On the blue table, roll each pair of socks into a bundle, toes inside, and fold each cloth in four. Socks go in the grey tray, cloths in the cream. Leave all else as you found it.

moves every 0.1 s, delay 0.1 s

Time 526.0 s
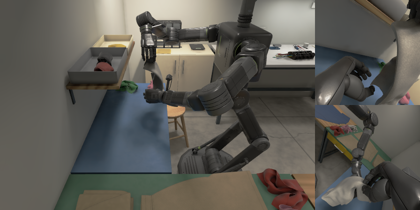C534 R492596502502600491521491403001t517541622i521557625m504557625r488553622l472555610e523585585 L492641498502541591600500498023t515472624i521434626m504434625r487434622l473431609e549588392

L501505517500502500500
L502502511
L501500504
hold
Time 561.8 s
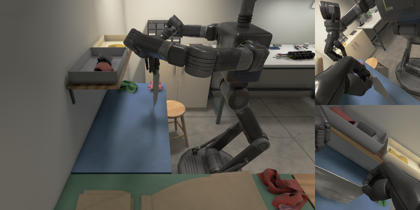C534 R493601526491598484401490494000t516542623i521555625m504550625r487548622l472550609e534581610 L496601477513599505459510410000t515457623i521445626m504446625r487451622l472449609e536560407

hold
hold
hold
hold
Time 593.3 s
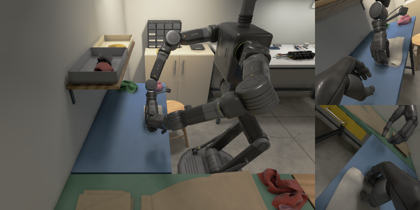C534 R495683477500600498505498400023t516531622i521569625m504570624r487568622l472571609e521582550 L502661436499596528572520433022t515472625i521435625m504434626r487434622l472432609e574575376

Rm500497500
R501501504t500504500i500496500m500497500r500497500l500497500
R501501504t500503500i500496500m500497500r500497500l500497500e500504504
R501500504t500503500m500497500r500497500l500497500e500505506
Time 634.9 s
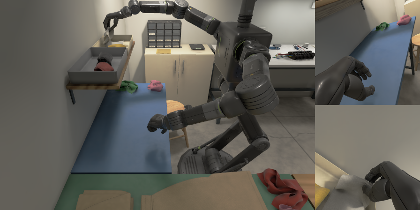C534 R420575587458591499409458498001t516542622i521559625m504558625r487553622l472555610e538546608 L502661436499596528572520433022t515472625i521435625m504434626r487434622l472432609e574575376

R521508501
R519511502
R516515502
R514516501499500501500e508510514
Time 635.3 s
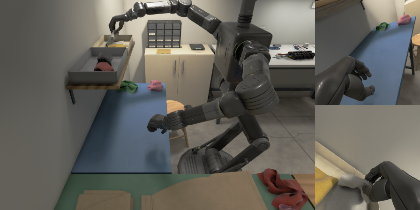C534 R427578587458591499409458498001t516542622i521559625m504558625r487553622l472555610e544544615 L502661436499596528572520433022t515472625i521435625m504434626r487434622l472432609e574575376

R513516501e508512514
R510514501500500501500
R508512501
R506513501500500501500
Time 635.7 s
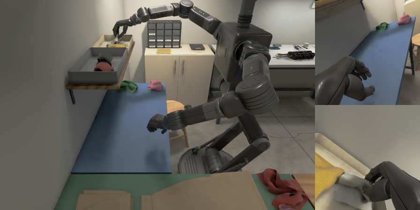C534 R432586587457590498410457498001t516542622i521559625m504558625r487553622l472555610e548548620 L502661436499596528572520433022t515472625i521435625m504434626r487434622l472432609e574575376

R505512500
R504506500500500501500
hold
hold
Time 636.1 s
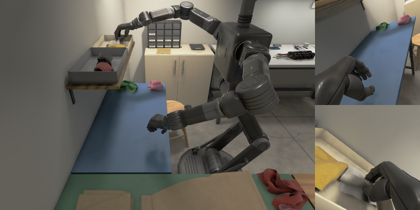C534 R434591587456590499410456498001t516542622i521559625m504558625r487553622l472555610e549551623 L502661436499596528572520433022t515472625i521435625m504434626r487434622l472432609e574575376

hold
hold
R501500501500500498500
R501501501500500496500
R501501500500500496500t500505499i500494498r500501500l500501500
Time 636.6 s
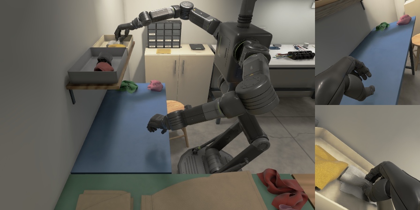C534 R434591587457590499410457498001t516542622i521559625m504558625r487553622l472555610e549550622 L502661436499596528572520433022t515472625i521435625m504434626r487434622l472432609e574575376

R502501500500500495500t499497501i500498500m500500499r500504500l500505500
R502502501500500495500t499492502i499500500m500502500r500506500
R501501501500500495500t499491501i500502500m500503500r500506500l500506500
R502500500500500494500t499491501i500504500m500504501r500505500l500506500e495494493
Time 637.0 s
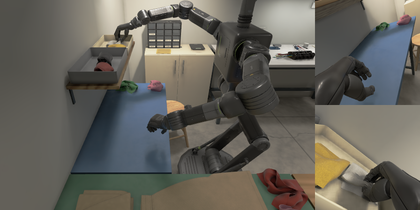C534 R435593588464593499407464498006t515538624i521558625m504559625r487558622l472559610e547549621 L502661436499596528572520433022t515472625i521435625m504434626r487434622l472432609e574575376

R503499499500500492500t500496500i500502500m500502500l501504500
R503499500501500492500t500496500i500503500m500503500r500504500l501504500
R503499500501500491500
R503499500500500491500t500496500i500504500m500504500r500504500l500504500
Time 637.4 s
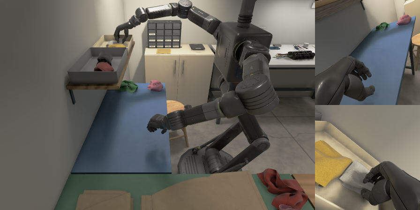C534 R436593587475597500403475497016t515531624i521562625m504562625r487563622l473565610e545547618 L502661436499596528572520433022t515472625i521435625m504434626r487434622l472432609e574575376

R503499499500500492500
R502500496500500493500
R502499492500500494500
R502498491500500495500
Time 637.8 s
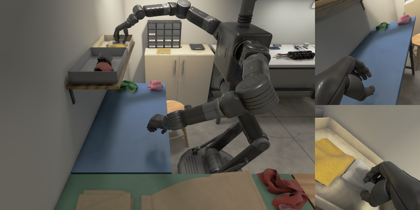C534 R437593586487599499401487497022t515528624i521565625m504566625r487566622l473568610e542547614 L502661436499596528572520433022t515472625i521435625m504434626r487434622l472432609e574575376

R502498491500500495500
R502499491500500495500
R501499491500500495500
R503498490500500494500
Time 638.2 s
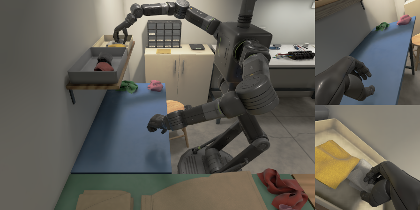C534 R438593582494600499400494498023t515528624i521565625m504566625r487566622l473568610e539547610 L502661436499596528572520433022t515472625i521435625m504434626r487434622l472432609e574575376

R506498491500500493500e494495488
R507498491500500493500
R507497492501500493500r500499500l500498500
R507498494501500492500t501505500i500498500m500499500r500494500l500494500
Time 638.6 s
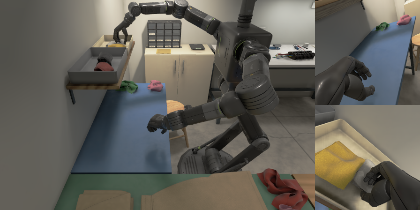C534 R440593577505600500400505497023t515528624i521565625m504566625r487566622l473568610e536545605 L502661436499596528572520433022t515472625i521435625m504434626r487434622l472432609e574575376

R507498497500500492500t501509498i500496499m500498499
R507498499500500493500t501513497i500493498m500497499
R508498500500500493500t500499500i500499500m500498500r500501500l500501500
R508498500500500492500t500497501m500501501r500499500l500499500
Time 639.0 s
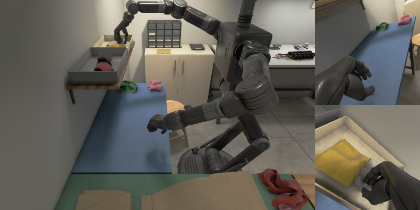C534 R443592576516599500401516497009t516537622i521560624m504563624r487560622l473562610e534545601 L502661436499596528572520433022t515472625i521435625m504434626r487434622l472432609e574575376

R508496500500500493500t500500501i500500501m500500501
R507490499500500496500t500497501i500501500r500499500l500500499
R507484501i500501500r500503500l500503500
R505479503500500504500
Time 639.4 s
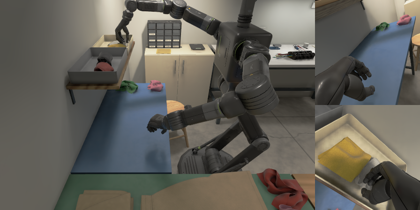C534 R446590575525597500403525498013t515534624i521562625m504563625r487560622l473562609e533545598 L502661436499596528572520433022t515472625i521435625m504434626r487434622l472432609e574575376

R504478506500500508500t500497501r500504500l500503500
R503477507499500510500t500498500i500501500e514487514
R502479506499500510500
R502486503500500506500
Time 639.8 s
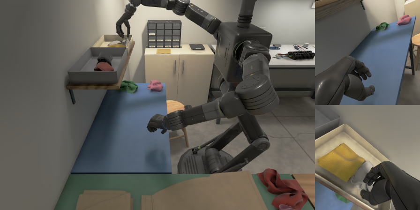C534 R446580577513599500401513497018t515530624i521563625m504563625r487564622l472566609e537540602 L502661436499596528572520433022t515472625i521435625m504434626r487434622l472432609e574575376

hold
hold
hold
R494494512500500504500t500499500i500501500m500501500r500501500l500501500
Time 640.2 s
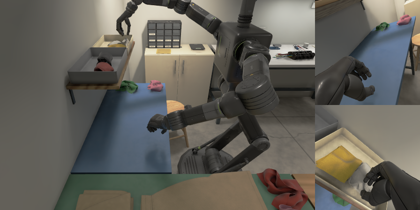C534 R446578577510599500401510497019t515530624i521564625m504563625r487565622l472566609e539538604 L502661436499596528572520433022t515472625i521435625m504434626r487434622l472432609e574575376

R487489523500500507500t500498500i500502500m500502500l500502500
R484487528499500508500r500501500
R483488527499500509500t500498500i500502500m500502500r500502500l500502500
R483489526500500509500m500502500
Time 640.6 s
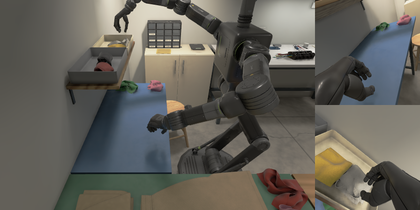C534 R440574586500600499400500497022t515528624i521565625m504565625r487566622l472568609e539540605 L502661436499596528572520433022t515472625i521435625m504434626r487434622l472432609e574575376

R483488525500500508500t500498500i500502500m500502500r500502500l500502500
R484488525500500508500
R485489524500500508500
R492493515500500506500
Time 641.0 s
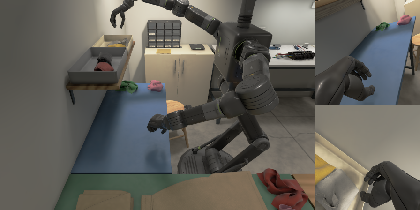C534 R433570595490599499401490497025t515526624i521567625m504567625r487568622l472569609e537543605 L502661436499596528572520433022t515472625i521435625m504434626r487434622l472432609e574575376

R498497505
hold
hold
hold
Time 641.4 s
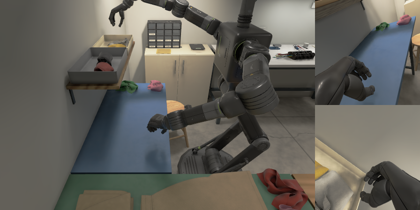C534 R430569599485599499401485497026t515526624i521568625m504567625r487568622l472570609e537544605 L502661436499596528572520433022t515472625i521435625m504434626r487434622l472432609e574575376

hold
R497507494500504500500t500499500i500501500m500501500r500501500l500501500
R493514488500507500500t500498500i500502500m500503500r500502500l500503500e496499492
R491518485500508501500
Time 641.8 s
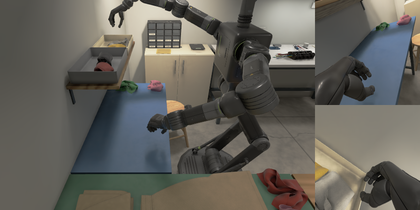C534 R429571598485599500401485501027t515526624i521568625m504568625r487568622l472570609e536544604 L502661436499596528572520433022t515472625i521435625m504434626r487434622l472432609e574575376

R491517485500508501500t500497500i500502500m500503500r500503500l500503500
R491518486500508501500
R491518486500508501500t500497500i500502500m500502500r500503500l500502500
R492518486500509501500
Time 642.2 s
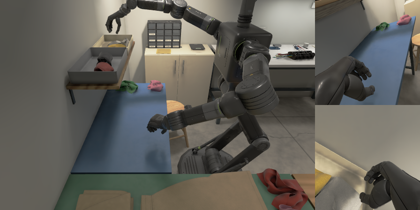C534 R424579591484599502402484513032t515523624i521570625m504571625r487571622l472573609e534545600 L502661436499596528572520433022t515472625i521435625m504434626r487434622l472432609e574575376

R492517487500508500500
R495517493500505498500
R499517498499502496500
R501516501498500495500
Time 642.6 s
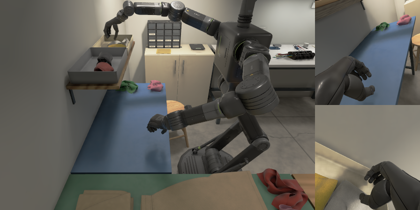C534 R421586587485599503404485522035t515521624i521571625m504572625r487573622l472574609e530548594 L502661436499596528572520433022t515472625i521435625m504434626r487434622l472432609e574575376

R501516502499500494500
R501512502499500495500
R501507500499500497500
R501505501499500497500
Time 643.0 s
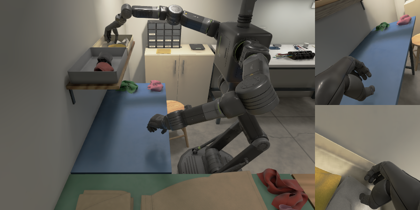C534 R421593587493600501403493522035t515521624i521571625m504572625r487573622l472574609e527553590 L502661436499596528572520433022t515472625i521435625m504434626r487434622l472432609e574575376

R501504501t500502500i500499500m500498500r500498500l500498500
R502503501500500498500t501504500r500494500l500494500
R503503501t501502501m500498500r500497500l500498500
R503503501t501501500r500495500l500496500
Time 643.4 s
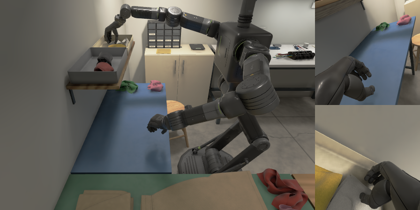C534 R421594586496600501403496522033t515523624i521571625m504571625r487571622l472572609e525555586 L502661436499596528572520434022t515472625i521435625m504434626r487434622l472432609e574575376

Rt501505499i500497499m500498499r500496500l500497500
R503503501t500502500i500496500m500496500r500498500l500498500
Rt500502501m500495500r500498500l500498500
R503502501t500501501i500498501
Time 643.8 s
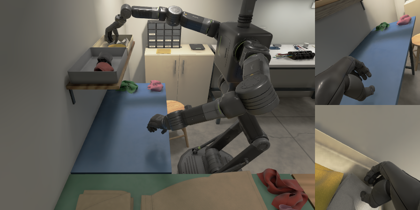C534 R422594586497600501403497522025t515527623i521568625m504567625r487566622l472568609e526554588 L502661436499596528572520433022t515472625i521435625m504434626r487434622l472432609e574575376

R503503501t500502501i500497501m500496500r500497500l500497500
R503503501t501503500i500496500m500497500
R503503501t501501500i500499500m500499500r500495500l500495500
R503503502t501506499i500496499m500498500r500495500l500495500
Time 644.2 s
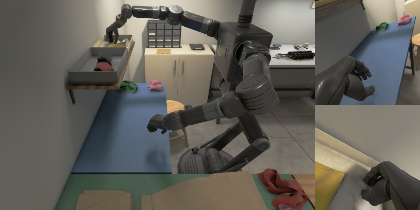C534 R423594586497600501403497522017t514531624i521564626m504563625r487563622l472565609e526553590 L502661436499596528572520433022t515472625i521435625m504434626r487434622l472432609e574575376

R503503501t502511497i500494498m500496499
R503503501t502512497i500492498
R503502501t501510497m500496499r500498499l501498500e503496504
R503502501e503495503
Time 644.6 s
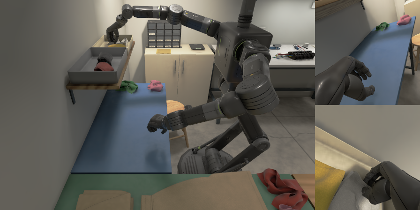C534 R424595586497600501403497522008t516538622i521561625m504561625r487559622l472561609e527552591 L502661436499596528572520433022t515472625i521435625m504434626r487434622l472432609e574575376

R504502501t501507498i500495498l500498500
Rm500496498r500499500
R503502501
R503502501i499496499r500499500
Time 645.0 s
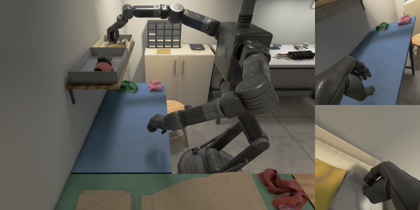C534 R425595586497600501403497522004t516541621i521559624m504561625r487557621l472559609e528550593 L502661436499596528572520433022t515472625i521435625m504434626r487434622l472432609e574575376

hold
hold
Rl500499500
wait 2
R503496502500500502500r500499500
R504490501501500504500
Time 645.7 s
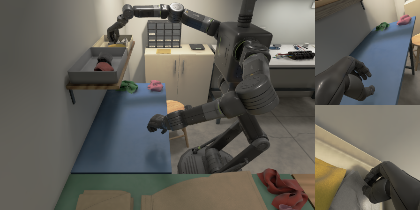C534 R425595585497600501403497522003t516541621i520559624m504560625r487557621l472558609e529550593 L502661436499596528572520433022t515472625i521435625m504434626r487434622l472432609e574575376

R505486501501500505500i500496499
R505485500501500505500i500496499
R504485501501500505500
R504486500501500505500t500505499m501496499
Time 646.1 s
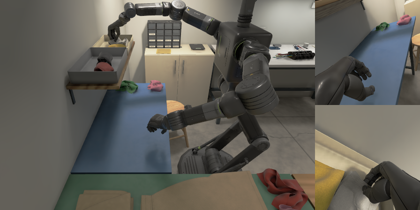C534 R426590585490600502403490522003t516541622i521559624m504560625r487556621l472558609e532546598 L502661436499596528572520433022t515472625i521435625m504434626r487434622l472432609e574575376

R503491500i500496499
R502497500500500501500
Rt500506498i500495499m500495498r500499500l500499500
hold
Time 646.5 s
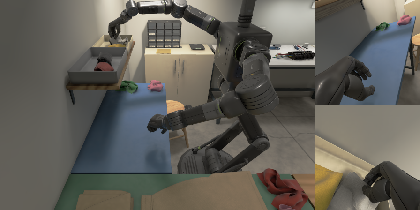C534 R427587585486599503404485522003t516541622i521559624m504560626r487556621l472558609e534544600 L502661436499596528572520433022t515472625i521435625m504434626r487434622l472432609e574575376

R502497501500499501500r500498500
R505489502500498502500t500507498i500494498m500494498l501499500
R508480502500497503500
R510475502500496503500
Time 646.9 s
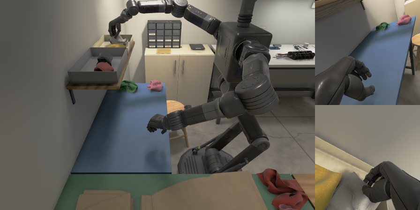C534 R428584585484599503403483520002t516542622i521558625m504559626r487554621l472556609e535543601 L502661436499596528572520433022t515472625i521435625m504434626r487434622l472432609e574575376

R511475501501495503500l500499500
R510476501501495503500r500499500
R510475501500495502500
R513473502500495501500
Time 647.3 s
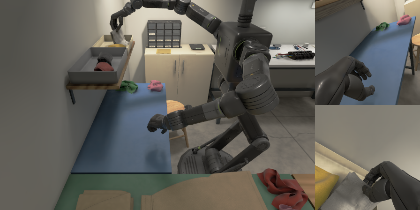C534 R431573585479598503403479513002t516542622i521558625m504559626r487553621l473555609e540539605 L502661436499596528572520433022t515472625i521435625m504434626r487434622l472432609e574575376

R515470501500495501500
R516469501500495500500e513489505
R517468502500494500500
R517468502499494500500
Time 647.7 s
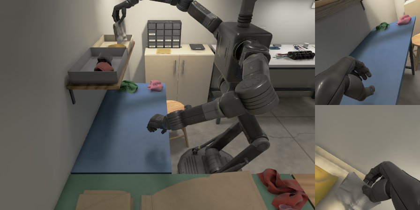C534 R437561586478598501403478505002t516542622i521558625m504559626r487553621l473555609e544535609 L502661436499596528572520433022t515472625i521435625m504434626r487434622l472432609e574575376

R515470502499495500500
R510482502500497500500
R504493501
hold
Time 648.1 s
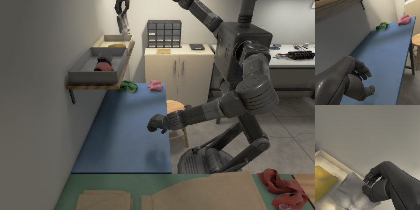C534 R442551586478598500402478500002t516542622i521558625m504559626r487553621l473555609e548533611 L502661436499596528572520433022t515472625i521435625m504434626r487434622l472432609e574575376

hold
hold
hold
hold
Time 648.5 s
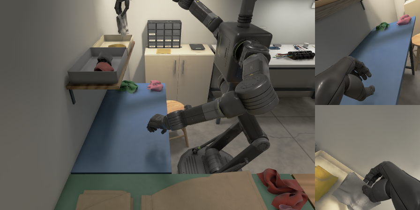C534 R442551586478598500402478499002t516542622i521558625m504559626r487553621l473555609e548533611 L502661436499596528572520433022t515472625i521435625m504434626r487434622l472432609e574575376

hold
hold
hold
hold
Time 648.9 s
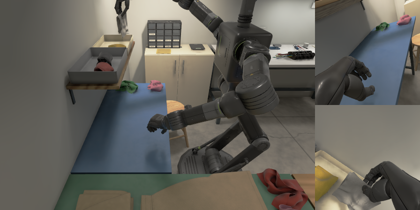C534 R442551586478598500402478500002t516542622i521558625m504559626r487553621l473555609e548533611 L502661436499596528572520433022t515472625i521435625m504434626r487434622l472432609e574575376

hold
hold
hold
hold
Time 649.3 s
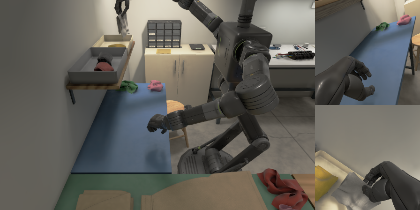C534 R442551586478598500402478500002t516542622i521558625m504559626r487553621l473555609e548533611 L502661436499596528572520433022t515472625i521435625m504434626r487434622l472432609e574575376

hold
hold
hold
hold
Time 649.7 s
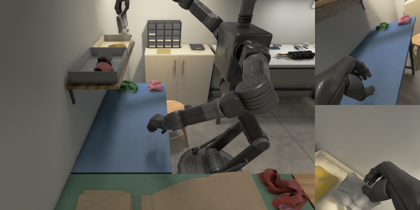C534 R442551586478598500402478500002t516542622i521558625m504559626r487553621l473555609e548533611 L502661436499596528572520433022t515472625i521435625m504434626r487434622l472432609e574575376

hold
hold
hold
hold
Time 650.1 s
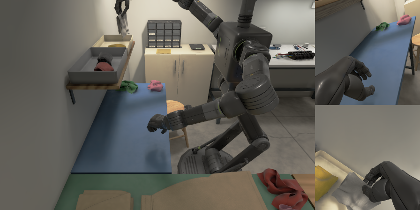C534 R442551586478598500402478500002t516542622i521558625m504559626r487553621l473555609e548533611 L502661436499596528572520433022t515472625i521435625m504434626r487434622l472432609e574575376

hold
hold
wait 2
R503505501500500498500
R506511501500500495500
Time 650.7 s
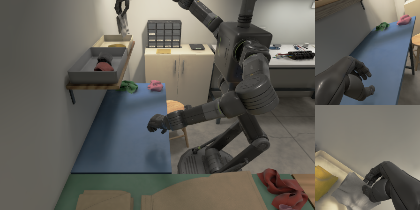C534 R442551586478598500402478500002t516542622i521558625m504559626r487553621l473555609e548533611 L502661436499596528572520433022t515472625i521435625m504434626r487434622l472432609e574575376

R506514501500500494500
R506513501500500495500m501494498
R506513501500500495500
R507512501500500495500t500508497e500500500
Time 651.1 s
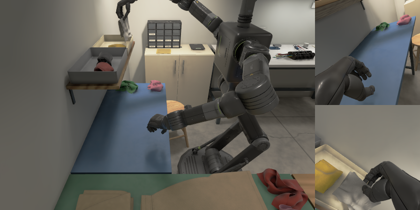C534 R444557586485599500401485499002t516542622i521558625m504559626r487553621l473555609e547534611 L502661436499596528572520433022t515472625i521435625m504434626r487434622l472432609e574575376

R505507501i499493498
Rl500499500
R501499501
hold
